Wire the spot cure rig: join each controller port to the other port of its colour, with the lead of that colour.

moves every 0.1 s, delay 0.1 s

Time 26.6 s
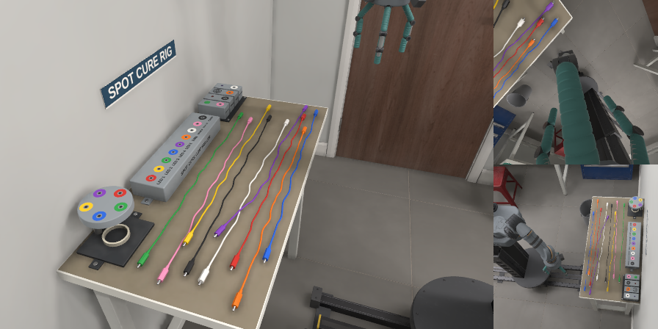C537 R593594500500600500532500595128e624488461

hold
B503500500
B512500500
B524500500
B536500500
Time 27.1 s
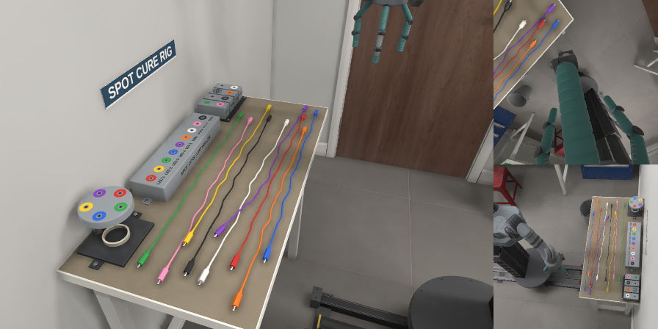C537 R591593501500600500532500595128e622488462

B546500500
B554500499
B560500499
B564500500
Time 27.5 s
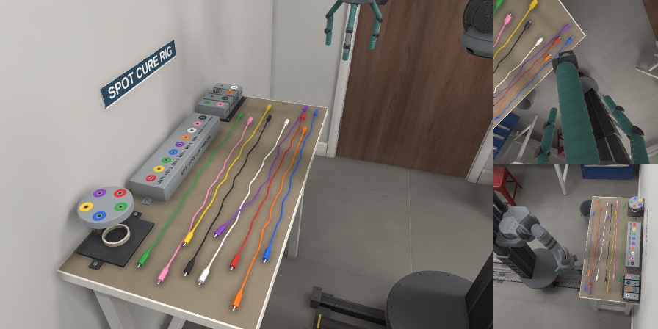C537 R570594508500600500532500595128e604488468

B564500500
B563500500
B559500500
B553500499
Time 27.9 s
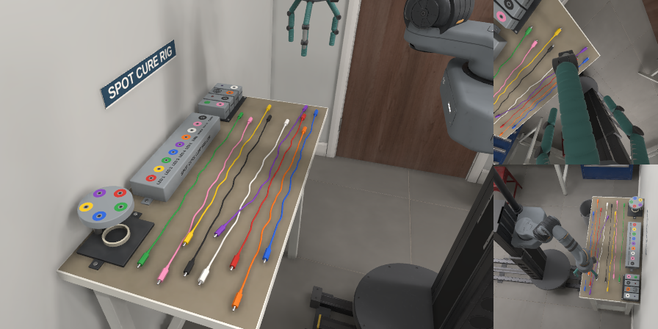C537 R543594517500600500532500595128e577488477

B545501499
B536501500
B525499500
B513499500
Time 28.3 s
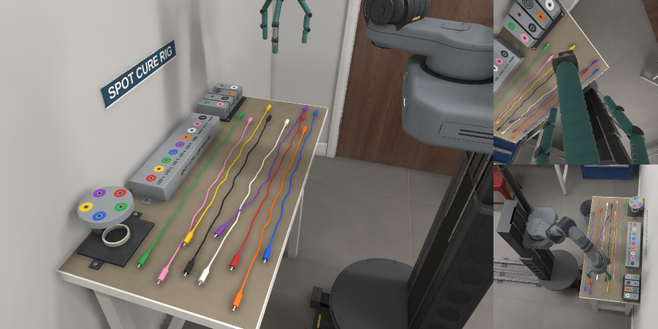C537 R525594522501600500532500595128e557488483

hold
hold
hold
hold
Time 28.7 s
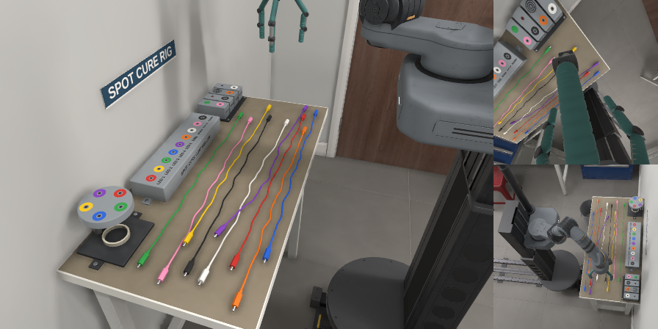C537 R524594523500600500532500595128e554488484

hold
hold
hold
hold
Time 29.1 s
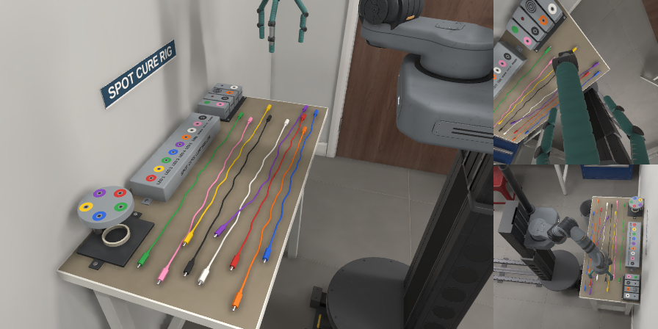C537 R524594523500600500532500595128e555488484

R500505500e500505500
R500513500e500513500
R500520500e500519500
R500525500e499522501
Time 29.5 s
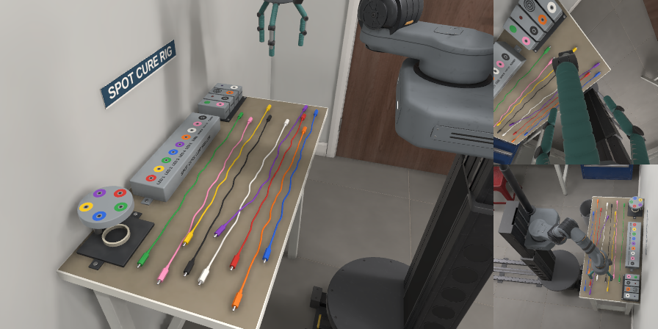C537 R524598523500600500532500595128e554491484

R500525500e499522501
R500523500e499521501
R500520500e500520500
R500519500e500520500
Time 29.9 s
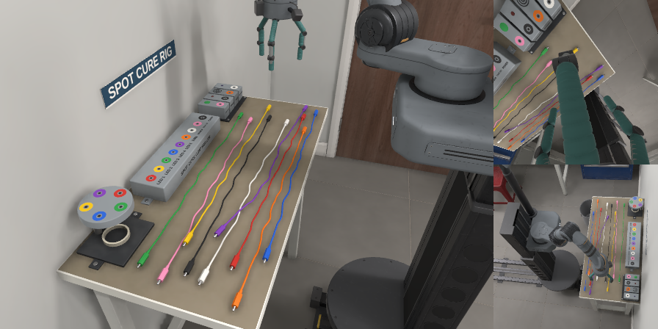C537 R524609523500600500532500595128e554500485

R500515500e502519499
R500509500e502514498
hold
hold
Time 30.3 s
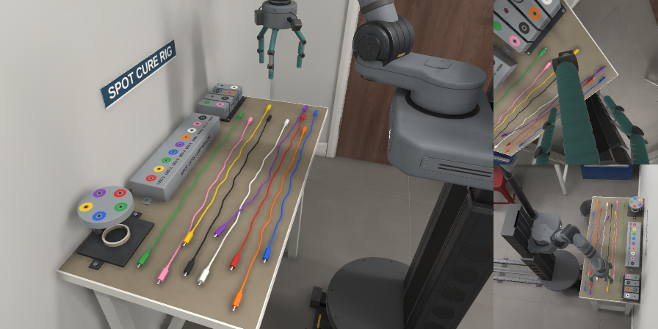C537 R524614523500600500533500595128e555508484

hold
hold
R499501498499500500460
R494500490497500501460
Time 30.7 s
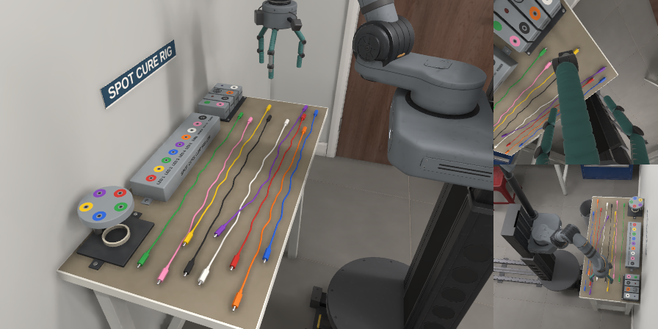C537 R524614523500600500532500595128e554508484

R488499481495500502460
R484500473493500502460
R482500468492499502460
R478500463493499503460
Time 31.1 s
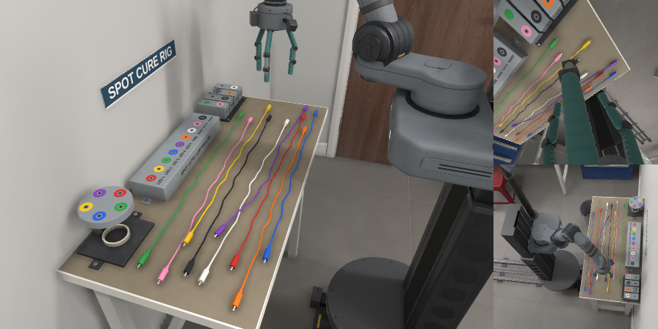C537 R519614514498600491532509594099e553508483

R475501457493500503460
R472501452492500503460
R471501449492500502460
R470501447493500502460
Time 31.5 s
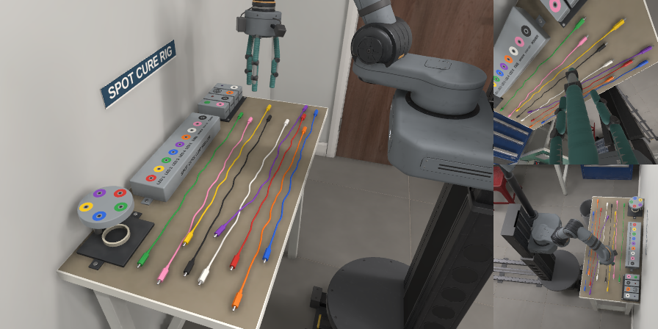C537 R507614495494598481531520593063e549508478

R468502445493499503465
R467503443492499503500
R468503444492500503500
R468503445492500503500
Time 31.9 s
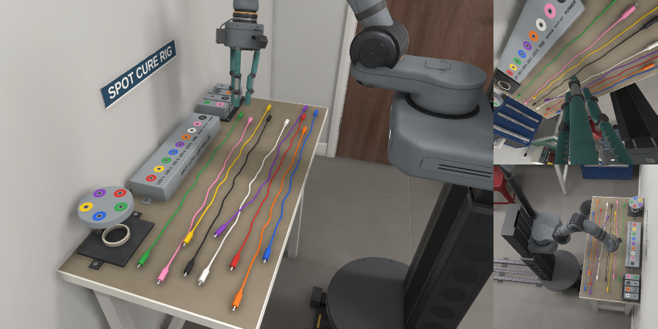C537 R493615470491595470530531590026e541509469

R468504444492500503500
R467505444493500503500
R467506444493500503500
R467507444492500503500
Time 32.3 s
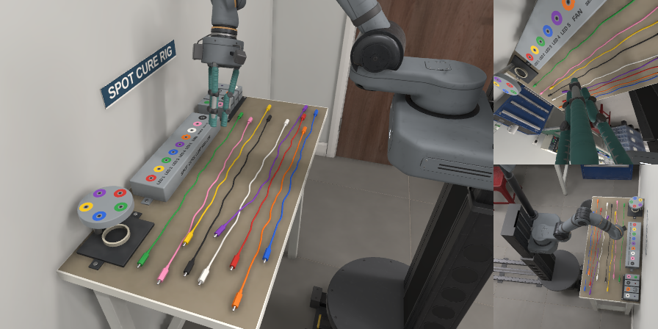C537 R479617446488591460528542586023e532512460

R468509445492500503500
R468510446493500504500
R468512446493500504500
R470514447493500504500
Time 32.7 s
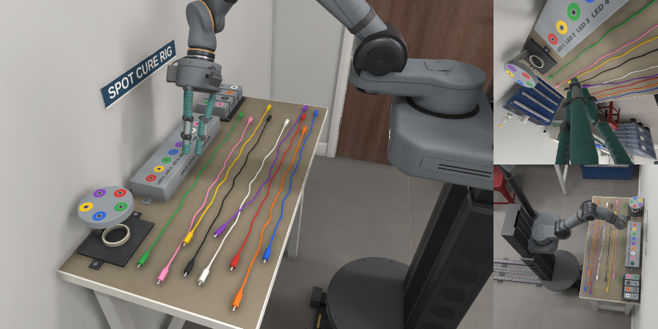C537 R465621421485585450526552581023e521519450

R471516450492500504500
R473518455492500504500
R476520460493501503500
R481522468493501503500
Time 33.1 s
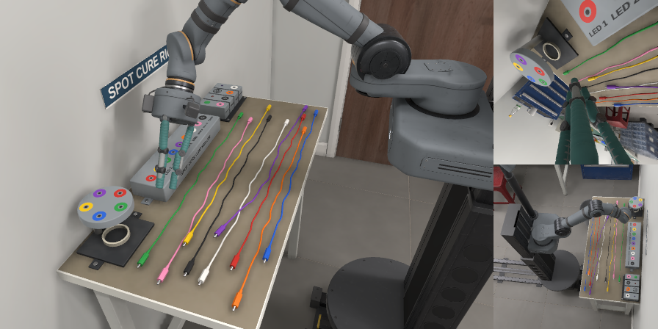C537 R453629400483579441524562575023e511530441

R485523475493500504500
R489523483494500503500
R492521489497501502500
R496513495499501502500
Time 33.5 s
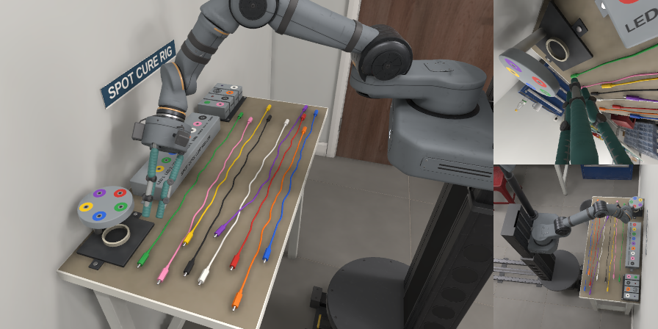C537 R447639389481573434522569569023e504542436

R498505498
R499501501
hold
hold
hold
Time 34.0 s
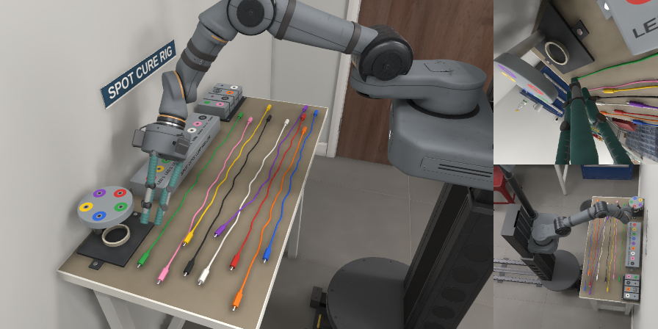C537 R447641388479572434521569569023e502545435

R500500500
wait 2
R500505491492500502500
R499509482485500504500
R497514478483501505500
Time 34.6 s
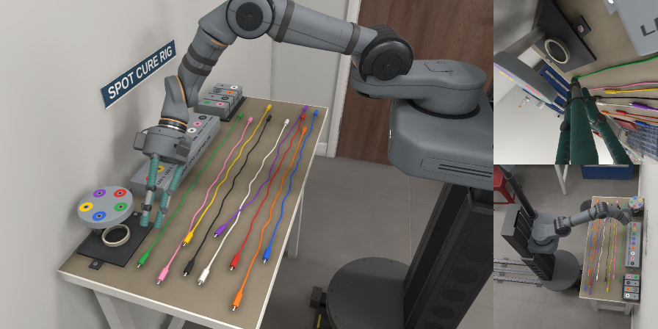C537 R447643385478567429520575563023e502547436

R497516476483501506500
R498518479486501505500
R498518485491501503497
R498515492495500502500
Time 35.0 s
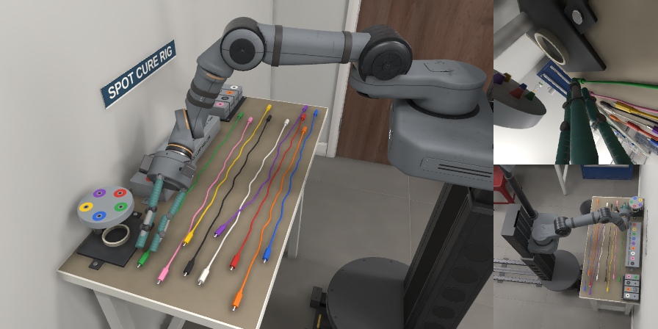C537 R445650376473548416515588545023e498564436

R500511497
R500506500
R500506500501501499493
hold
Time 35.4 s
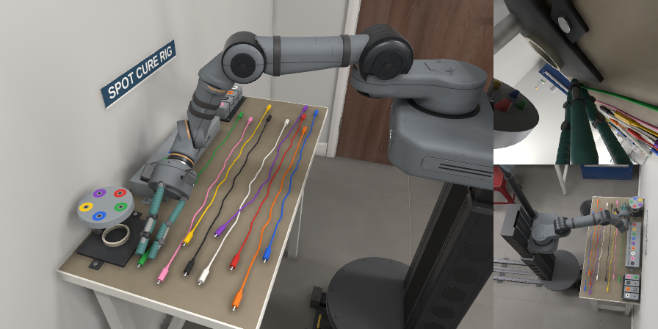C537 R445652375473544414513590542019e498571436

hold
hold
hold
R499506501502500500507
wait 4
R500499500501500500490
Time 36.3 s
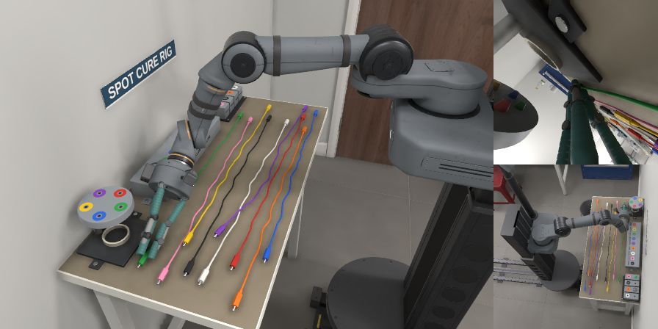C537 R445653374473544415514590542016e498571436

R501493500
R503485498
R506480497
R511478494
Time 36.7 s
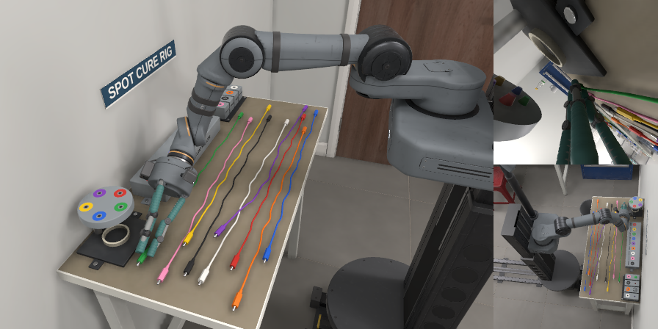C537 R446650374472545415514589543016e498566436

R514476491
R519474487
R524472485501499500500
R528470483504496502500
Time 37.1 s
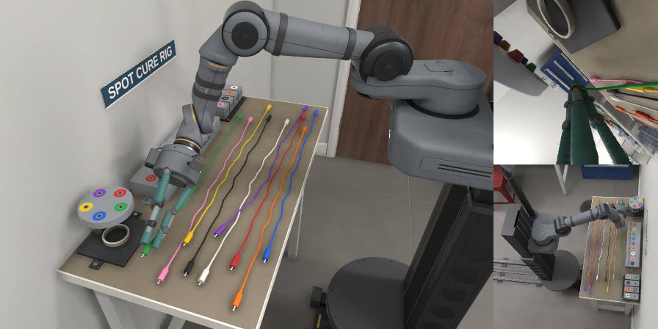C537 R452639371472545415514589543015e500553433

R529469481507493503500
R526472481513488506500
R519476485519484509500
R509481490521482510500
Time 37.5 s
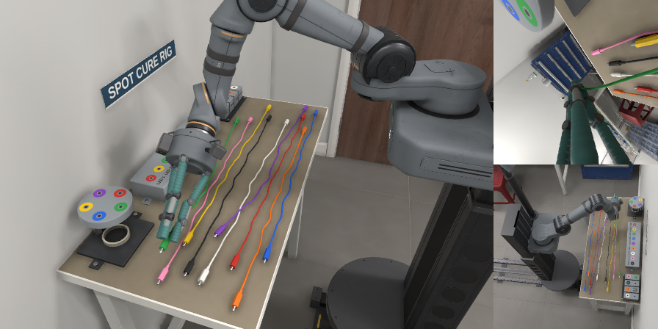C537 R464626363477554419504584554015e508534425

R498485497521483510500
R486485504521483511500
R478482510522483511500
R475478515522483511500
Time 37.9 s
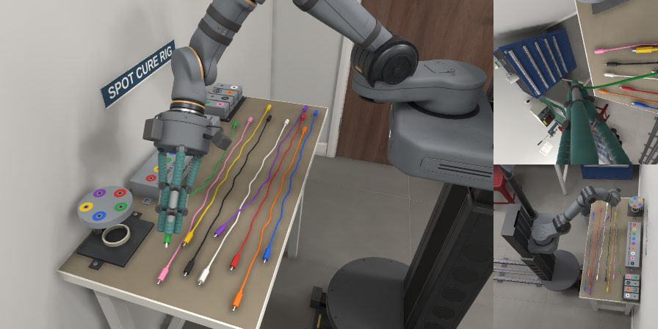C537 R464618361487575435475561575015e517523418

R473474521522483511500
R473474525522484511500
R474477526521484511500
R475482525522483511500
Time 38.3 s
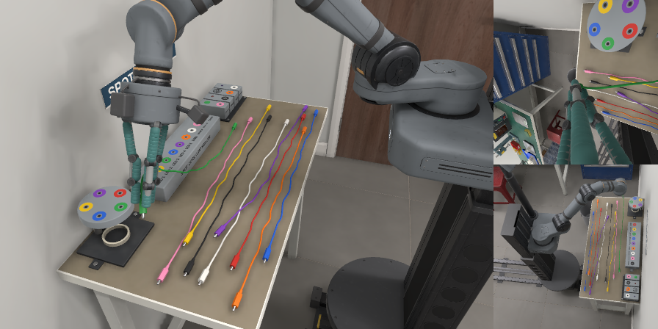C537 R453607370487590459447528580015e517523413

R478490522522483511500
R482499517522483511500
R485507513522483511500
R488514509522483511500
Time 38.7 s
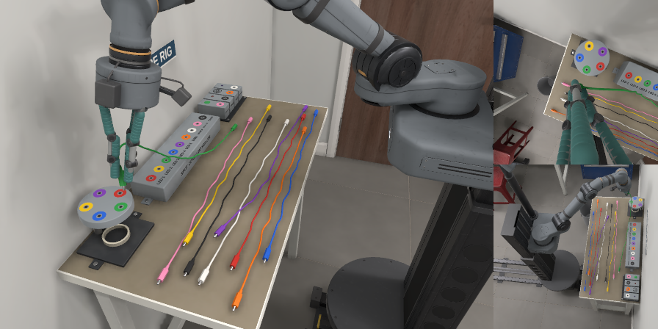C537 R443602380478596485427493568015e515527408

R491519507523483510500
R495522505522483510500
R498522502520485509500
R500520501512490506500
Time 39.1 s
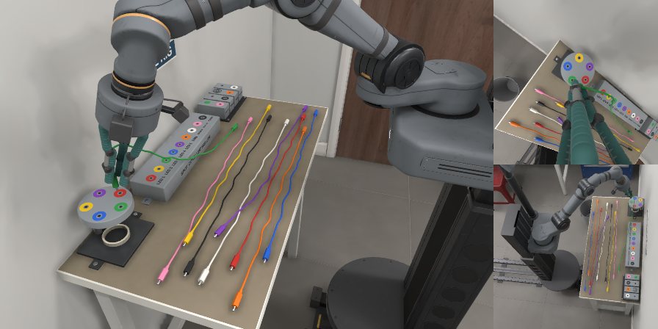C537 R438609383463593510416463540015e518528399

R501517500
R501512501
R500506501500500499500
hold
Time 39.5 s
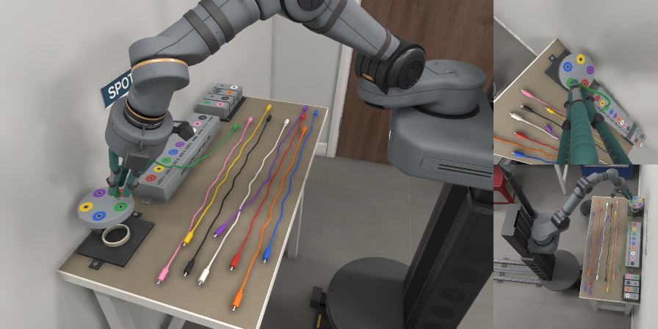C537 R438616383457589516416454528015e519529396

R501501500
hold
hold
hold
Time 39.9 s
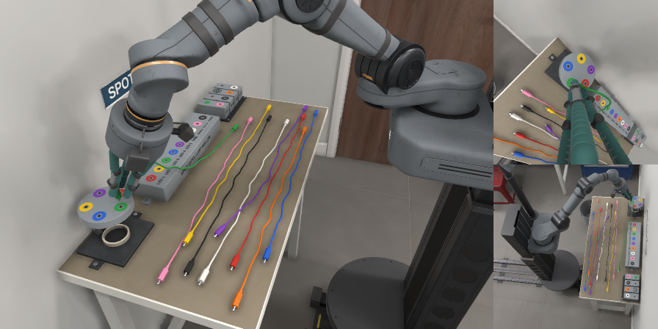C537 R438616383458589516415455528015e519529396

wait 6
R499504500
R498509500
R498509500
R500508500
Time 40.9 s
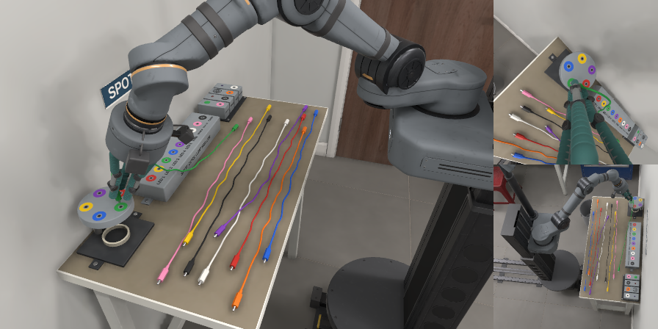C537 R437618383458589516415455528015e518530396

R501507500499499500500
R500507500
R500508500500500500500
R501511499
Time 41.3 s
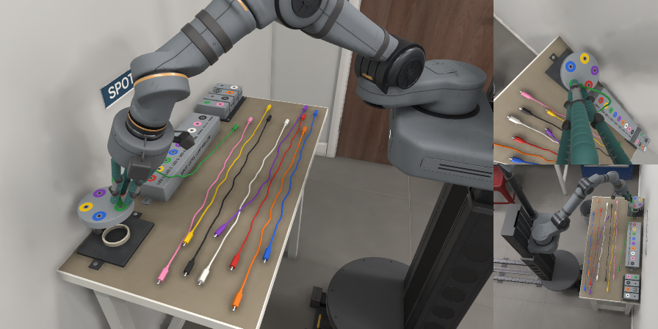C537 R437621383457589515415455528015e517531396

R501513499
R502514499
R502512499
R502513499
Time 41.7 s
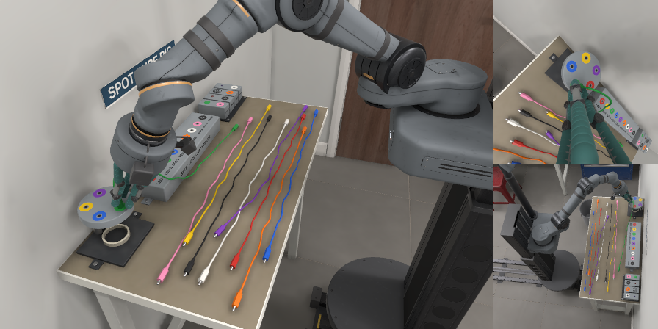C537 R437623383456588515416453528015e517531395

R502513500
hold
R501508500
R500504500500500497508
R500501500
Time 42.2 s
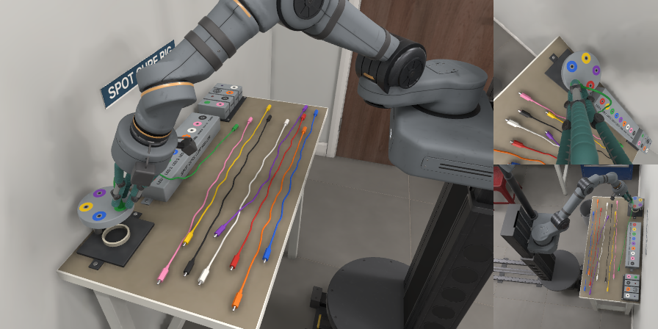C537 R438623383455588515416453528015e517531395

R499499500
hold
hold
R499499500500500500510
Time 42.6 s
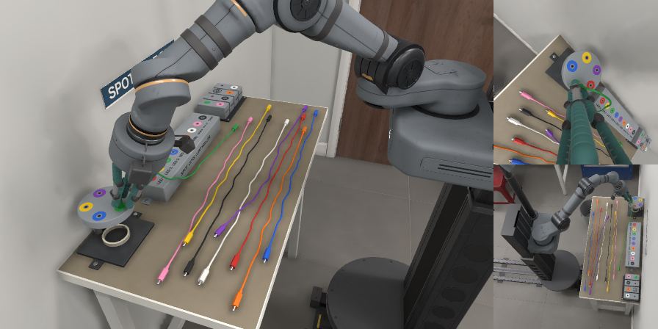C537 R438623383458589515415455528016e517532395

R499499500500500500508
hold
hold
R502498500
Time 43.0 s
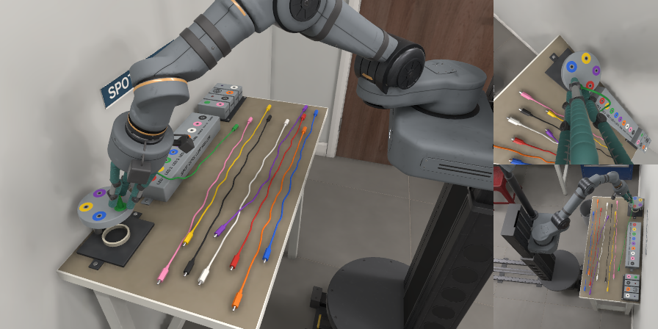C537 R437622383458589515415455528024e517532395

R506489499
R512478499500501500500
R519470500503503498500
R524466503506506496500
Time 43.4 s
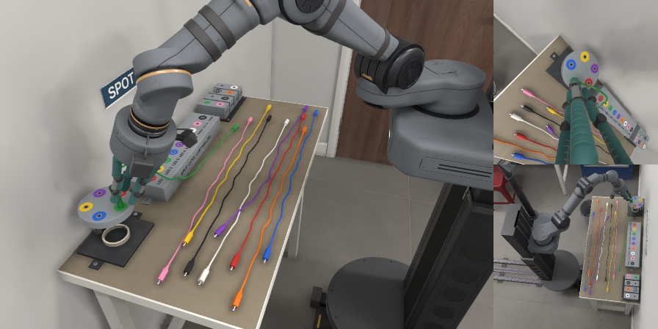C537 R440618383458589515415455528024e520528396

R530466512507507495500
R535468525507508494500
R537476541507508494500
R536486552507508495500
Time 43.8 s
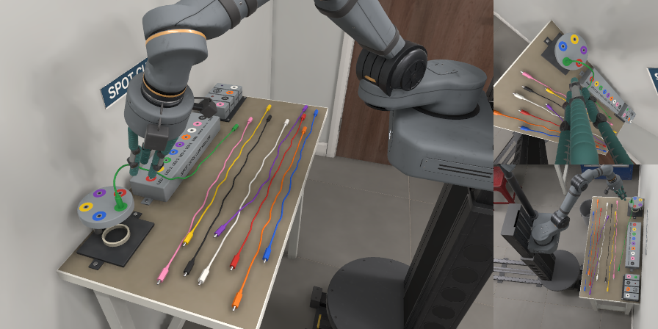C537 R453603388465590527415458532024e528519396

R532497559507508494500
R528505562507508494500
R524511565507508494500
R521516566507508494500
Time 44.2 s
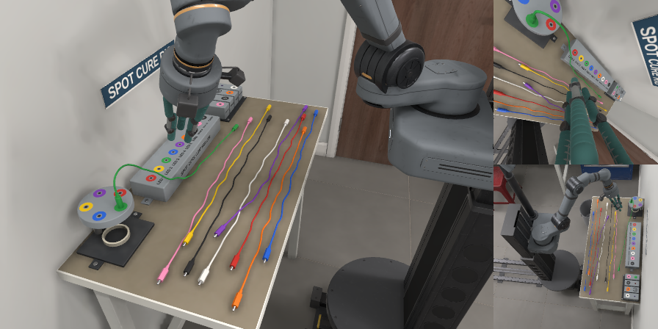C537 R467600412475589539416460538024e534511406

R517520566507508494500e491502519
R514522564507508495500
R513524561507508495500
R512527562507508495500
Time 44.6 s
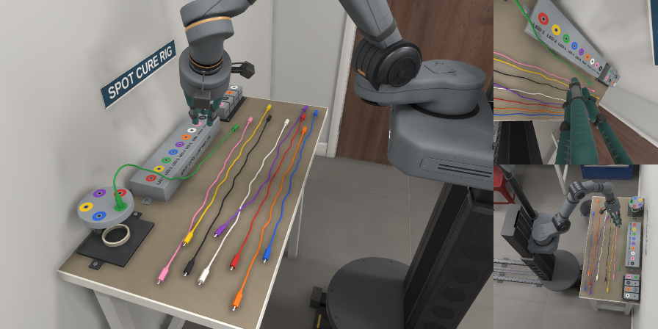C537 R475608440487586549418463543024e531511416

R509529560507507495500
R507531557507507495500
R506532553507507495500
R504532549507507495500
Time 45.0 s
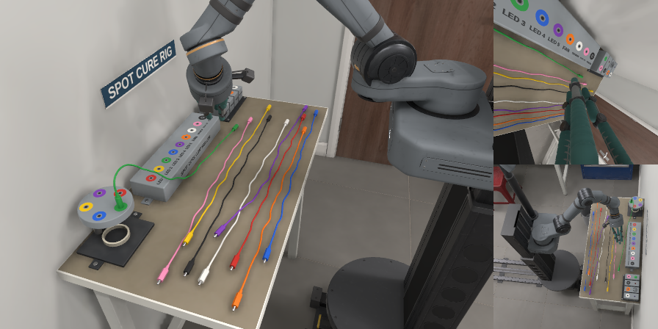C537 R479621467500581559420465549024e520519426

R503531540507507496500
R502529532506507496500
R501526522505505497500
R501523516504503498500
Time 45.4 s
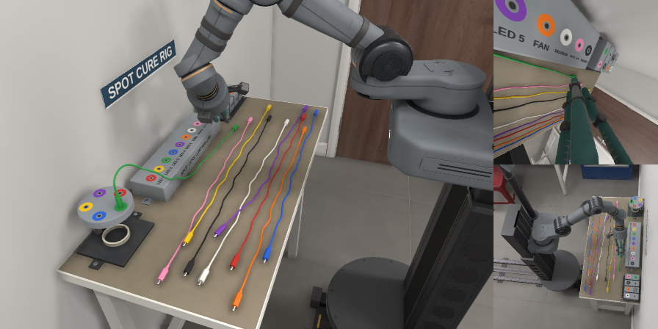C537 R481635485513574565423466555024e508533435

R501514508
R500505502
hold
hold
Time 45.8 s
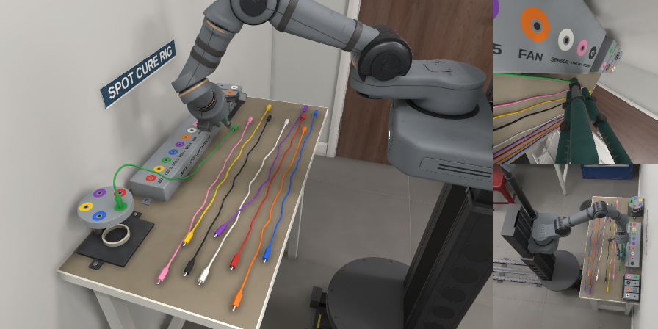C537 R482641490517572568424466556024e504541437

R499500500
hold
hold
hold
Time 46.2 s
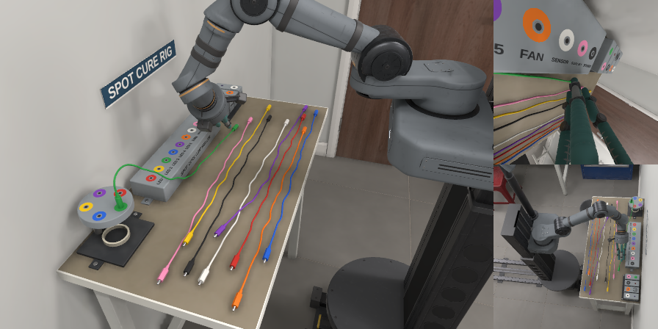C537 R481641490517572568424465555024e504541437

R505505508502504500500
R510510516505508499500
R512514522505509498500
R512516522505508498500
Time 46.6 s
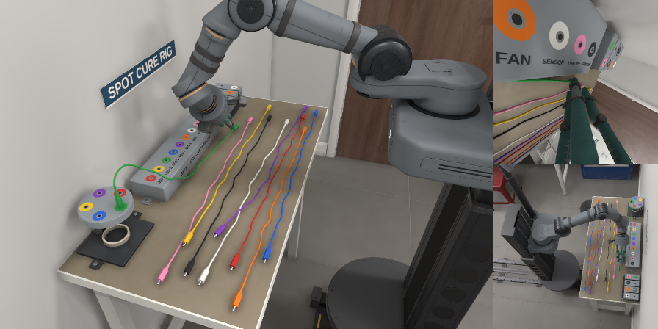C537 R484644494523569569428464559024e503544439

R511518519504506499500
R507518514503504500497
R503514508
R501509502
